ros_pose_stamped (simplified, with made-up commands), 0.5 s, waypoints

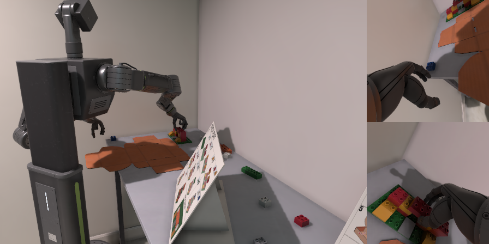R 655 -165 66, 2 -1 -100, 73 -69 2, 33, tips 12 16 104, 20 61 105, 6 61 105, -8 36 48, -18 35 43. L 342 199 68, 0 0 -100, -100 0 0, 49, tips 13 -8 104, 20 -70 106, 5 -70 105, -8 -34 55, -18 -33 50. Base. Camera -798 -928 570, 86 44 -27, 45 -89 0
right_pose: {position: {x: 0.6554, y: -0.1651, z: 0.0658}, orientation: {x: 0.918, y: 0.396, z: 0.006, w: 0.008}}
right_gripper: {position: 0.0328}
right_thumb: {thumb_x: 0.0121, thumb_y: 0.0155, thumb_z: 0.1044}
right_index: {index_x: 0.0202, index_y: 0.0609, index_z: 0.1053}
right_middle: {middle_x: 0.0062, middle_y: 0.0609, middle_z: 0.1048}
right_ring: {ring_x: -0.0085, ring_y: 0.0363, ring_z: 0.0477}
right_little: {little_x: -0.0182, little_y: 0.0349, little_z: 0.0431}
left_pose: {position: {x: 0.3417, y: 0.1994, z: 0.0678}, orientation: {x: 0.708, y: -0.706, z: -0.001, w: 0.000}}
left_gripper: {position: 0.0487}
left_thumb: {thumb_x: 0.0127, thumb_y: -0.0084, thumb_z: 0.1044}
left_index: {index_x: 0.0204, index_y: -0.0697, index_z: 0.1058}
left_middle: {middle_x: 0.0053, middle_y: -0.0697, middle_z: 0.1051}
left_ring: {ring_x: -0.0085, ring_y: -0.0335, ring_z: 0.0552}
left_little: {little_x: -0.0177, little_y: -0.0326, little_z: 0.0503}
base: {forward: 0.0000, left: 0.0000, turn_left: 0.000}

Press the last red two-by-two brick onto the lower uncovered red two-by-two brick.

right_pose: {position: {x: 0.6110, y: -0.2547, z: 0.0958}, orientation: {x: 0.965, y: 0.262, z: 0.003, w: 0.004}}
right_gripper: {position: 0.0494}
right_thumb: {thumb_x: 0.0123, thumb_y: 0.0085, thumb_z: 0.1044}
right_index: {index_x: 0.0204, index_y: 0.0707, index_z: 0.1053}
right_middle: {middle_x: 0.0052, middle_y: 0.0699, middle_z: 0.1047}
right_ring: {ring_x: -0.0084, ring_y: 0.0344, ring_z: 0.0539}
right_little: {little_x: -0.0183, little_y: 0.0340, little_z: 0.0482}
left_pose: {position: {x: 0.3413, y: 0.1985, z: 0.0681}, orientation: {x: 0.713, y: -0.701, z: -0.001, w: -0.003}}
left_gripper: {position: 0.0491}
left_thumb: {thumb_x: 0.0127, thumb_y: -0.0085, thumb_z: 0.1044}
left_index: {index_x: 0.0195, index_y: -0.0699, index_z: 0.1057}
left_middle: {middle_x: 0.0066, middle_y: -0.0708, middle_z: 0.1050}
left_little: {little_x: -0.0177, little_y: -0.0329, little_z: 0.0499}
base: {forward: 0.0001, left: -0.0003, turn_left: 0.000}
